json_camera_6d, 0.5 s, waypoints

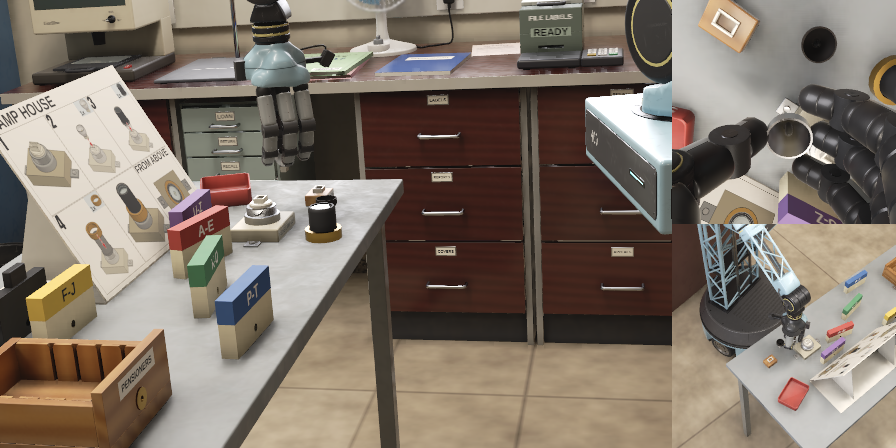R -88 -125 1840, 8 95 30, 30 27 -91, 29, tips 0 -24 175, 30 19 176, 0 29 179, -30 18 176. Camera 1337, -8 -95 -29
{"arm": {"position": [-0.088, -0.125, 1.840], "rotation": [0.949, -0.165, 0.268, 0.305, 0.266, -0.915], "gripper": 0.029, "thumb": [0.000, -0.024, 0.175], "index": [0.030, 0.019, 0.176], "middle": [0.000, 0.029, 0.179], "ring": [-0.030, 0.018, 0.176]}}

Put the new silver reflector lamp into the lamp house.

{"arm": {"position": [-0.126, -0.101, 1.781], "rotation": [0.949, -0.166, 0.269, 0.306, 0.261, -0.916], "gripper": 0.015, "thumb": [0.000, -0.016, 0.173], "index": [0.030, 0.018, 0.176], "middle": [0.000, 0.015, 0.176], "ring": [-0.030, 0.018, 0.176]}}
